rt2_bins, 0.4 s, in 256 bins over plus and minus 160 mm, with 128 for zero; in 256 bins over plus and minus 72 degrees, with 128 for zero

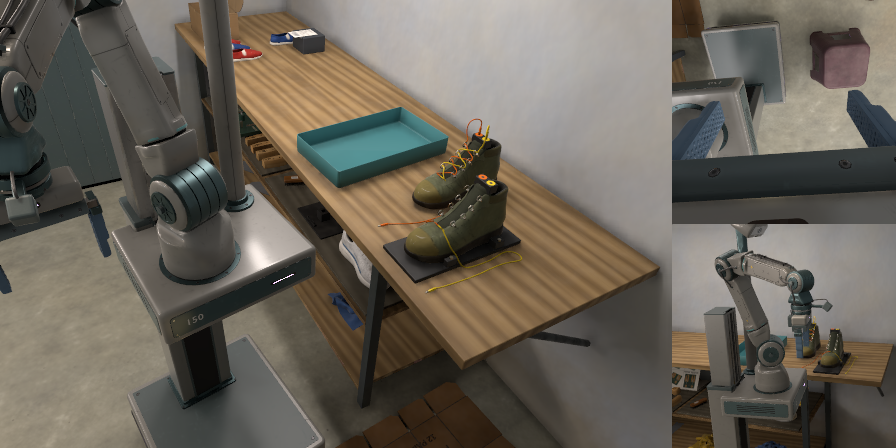R 246 -247 364, 0 0 -100, 0 -100 0, 110. Base. Camera 831 -244 820, -62 48 -62, 59 81 4

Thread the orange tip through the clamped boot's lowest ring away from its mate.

0 129 129 128 128 128 128 0 128 128 150
